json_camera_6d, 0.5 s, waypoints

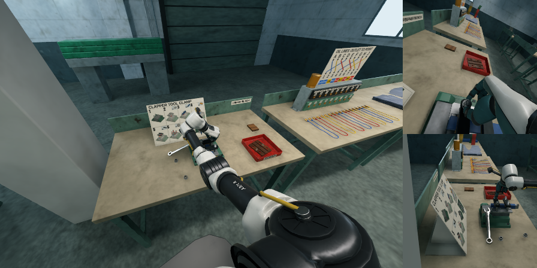R 67 23 863, -1 59 81, 100 -5 5, 6, tips 13 32 123, 16 60 125, 7 45 62, -10 43 56, -22 42 51. Base. Camera 1568, 0 -76 -65
{"arm": {"position": [0.067, 0.023, 0.863], "rotation": [-0.067, -0.809, 0.584, 0.998, -0.047, 0.050], "gripper": 0.006, "thumb": [0.013, 0.032, 0.123], "index": [0.016, 0.060, 0.125], "middle": [0.007, 0.045, 0.062], "ring": [-0.010, 0.043, 0.056], "little": [-0.022, 0.042, 0.051]}, "base": [0.000, 0.000, 0.000]}

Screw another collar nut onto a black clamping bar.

{"arm": {"position": [0.066, 0.022, 0.864], "rotation": [0.126, -0.806, 0.578, 0.991, 0.081, -0.103], "gripper": 0.000, "thumb": [0.022, 0.047, 0.119], "index": [0.018, 0.045, 0.120], "middle": [0.007, 0.045, 0.062], "ring": [-0.011, 0.043, 0.055], "little": [-0.022, 0.042, 0.051]}, "base": [0.000, 0.000, 0.000]}
